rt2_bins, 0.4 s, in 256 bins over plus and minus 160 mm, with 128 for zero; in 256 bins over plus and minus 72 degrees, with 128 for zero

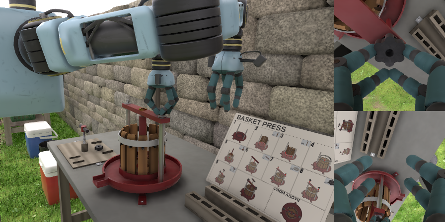R 464 -328 370, 0 0 -100, -94 -34 0, 44, tips 18 -30 131, 19 30 131, -19 30 131, -19 -29 131. L 411 -106 311, 1 -1 -100, 67 -74 1, 27, tips 19 22 131, 19 -22 131, -19 -6 126, -19 6 126. Base. Camera -33 -768 493, 56 80 -22, 82 -57 3

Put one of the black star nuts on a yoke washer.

0 128 128 128 128 128 128 154 128 128 128 128 128 128 128 128 128 128 128 128 127 139 128 128 128 49 229 128 124 125 128 133 124 128 132 125 128 124 125 128 128 128
